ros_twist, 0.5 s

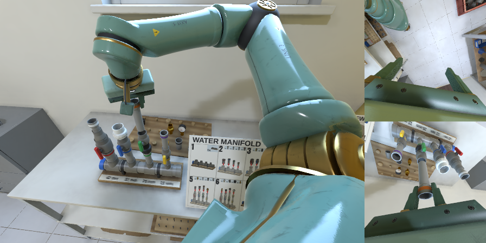R 467 -223 397, 43 -19 -88, 38 93 -1, 30. L 212 580 529, 0 0 -100, 0 100 0, 110. Base. Head -46 40. Camera 106 -61 641, 53 -55 -64, -72 -70 0

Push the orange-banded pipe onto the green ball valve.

right_twist: {linear: {x: -0.001, y: -0.001, z: -0.065}, angular: {x: 0.00, y: 0.00, z: 0.00}}
right_gripper: {position: 0.000}
left_twist: {linear: {x: 0.000, y: 0.000, z: 0.000}, angular: {x: 0.00, y: 0.00, z: 0.00}}
left_gripper: {position: 0.110}
cmd_vel: {linear: {x: 0.000, y: 0.000}, angular: {z: 0.000}}
head: {pan: 0.00, tilt: 0.00}
